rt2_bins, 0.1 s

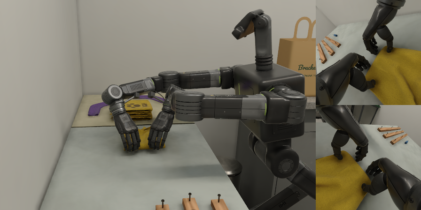R 564 -40 27, -10 -9 -99, -44 90 -4, 38, tips 15 21 124, 21 73 125, 4 73 125, -13 74 121, -28 76 109. L 469 -47 26, 12 -7 -99, -52 -85 0, 44, tips 15 -17 124, 21 -76 126, 4 -77 125, -12 -77 122, -28 -78 109. Base. Camera 607 1147 587, -12 -94 -31, -99 12 1

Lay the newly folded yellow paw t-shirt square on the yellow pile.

0 128 128 126 128 128 129 155 128 128 128 128 128 128 128 128 128 128 128 128 128 128 128 128 128 126 127 128 128 137 128 128 128 128 128 128 128 128 128 128 128 128 128 128 128 128 128 128
